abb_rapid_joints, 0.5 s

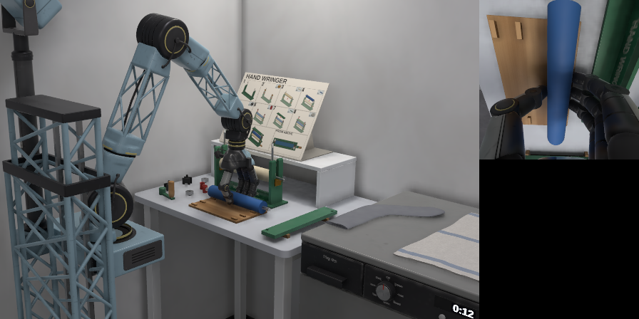R joints 25 17 27 121 -11 44 9, 588 -13 38, 0 0 -100, 100 -1 0, 38, tips 0 -32 175, 30 29 178, 0 29 178, -30 29 178. Torso joints 288. Camera -938 -1503 754, 69 67 -26, 70 -72 0
MoveAbsJ [24.8,17.2,26.9,120.6,-10.8,44.2,9.2], vmax, fine, tool0;
g_MoveTo 37.8;
Set_thumb [0.0,-32.0,175.2];
Set_index [30.3,29.3,177.5];
Set_middle [0.0,29.1,177.5];
Set_ring [-30.3,28.8,178.0];
Set_torso [288.4];

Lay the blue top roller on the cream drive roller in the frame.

MoveAbsJ [25.8,13.7,27.6,118.7,-8.2,48.5,7.0], vmax, fine, tool0;
g_MoveTo 22.8;
Set_thumb [0.0,-4.3,164.8];
Set_index [30.3,13.8,172.8];
Set_middle [0.0,13.6,172.8];
Set_ring [-30.3,13.2,173.3];
